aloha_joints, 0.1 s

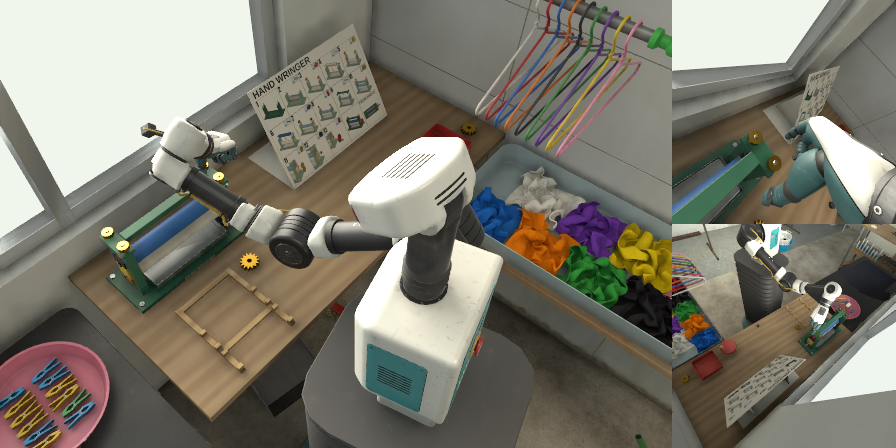R joints 56 -6 60 -42 -106 72, 612 -279 227, 1 1 -100, 14 -99 0, 59, tips 15 -3 125, 15 98 125, 6 43 74, -10 40 66, -21 39 60. Torso joints 364. Base. Camera -99 468 1255, 29 -55 -78, -89 -46 0
[0.984, -0.105, 1.042, -0.738, -1.851, 1.254, 0.62, 0.015, -0.003, 0.125, 0.015, 0.098, 0.125, 0.006, 0.043, 0.074, -0.010, 0.040, 0.066, -0.021, 0.039, 0.060, 0.364, 0.000, 0.000, 0.000]

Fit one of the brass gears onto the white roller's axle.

[0.935, -0.097, 1.177, -0.677, -1.809, 1.049, 0.48, 0.015, 0.005, 0.125, 0.015, 0.089, 0.126, 0.006, 0.043, 0.075, -0.010, 0.040, 0.065, -0.021, 0.039, 0.059, 0.364, 0.000, 0.000, 0.000]
